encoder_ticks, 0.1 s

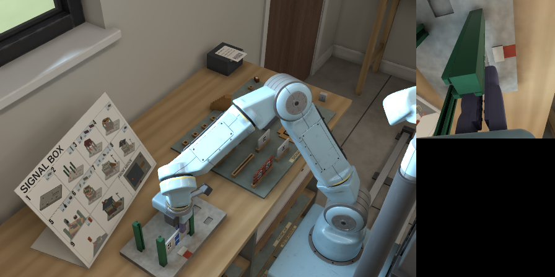R joints -13 28 45 103 -42 70 -43, 393 338 93, 0 0 -100, -100 0 0, 4. Torso joints 403. Base. Camera -74 863 1062, 43 -60 -68, -82 -58 0
1905,2362,2562,3217,1572,2840,1560,4,403,0,0,2048

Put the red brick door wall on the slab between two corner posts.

1909,2377,2571,3235,1559,2814,1588,0,404,0,0,2048
